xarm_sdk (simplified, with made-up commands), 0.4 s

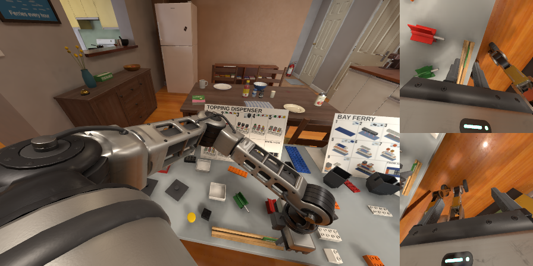R 270 -260 260, 0 0 -100, 0 -100 0, 110. L 364 -17 81, 0 0 -100, -81 -59 0, 30. Base. Head 45 38. Camera 101 61 580, 56 56 -61, 71 -71 0
right.set_servo_cartesian([270.1, -260.1, 260.0, -180.0, 0.0, 0.0])
right.set_gripper_position(850)
left.set_servo_cartesian([363.6, -16.9, 81.3, 180.0, -0.2, -54.1])
left.set_gripper_position(233)
base.move(0.0, 0.0, 0.0)
head.move(45.0, 37.9)

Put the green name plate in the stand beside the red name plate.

left.set_servo_cartesian([363.1, -16.0, 63.0, 180.0, -0.2, -53.5])
